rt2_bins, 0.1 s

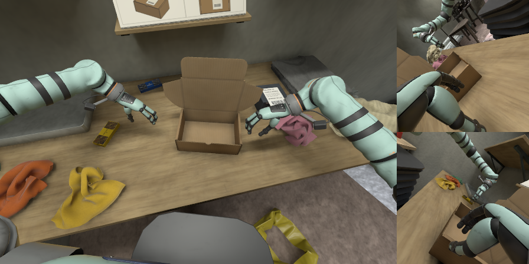R 436 -144 940, -21 25 -95, 4 97 25, 26, tips 12 20 105, 18 59 105, 3 59 105. L 472 255 910, -4 -8 -100, 5 100 -8, 74, tips 13 4 104, 18 -82 106, 4 -83 105. Base. Head 6 49. Camera 127 9 1372, 56 6 -83, 10 -100 -1

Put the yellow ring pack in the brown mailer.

0 128 128 128 128 128 128 172 128 128 128 128 128 128 128 128 128 123 143 120 127 123 121 20 128 128 128 128 128 128 128 128 128 128 128 128 128 128
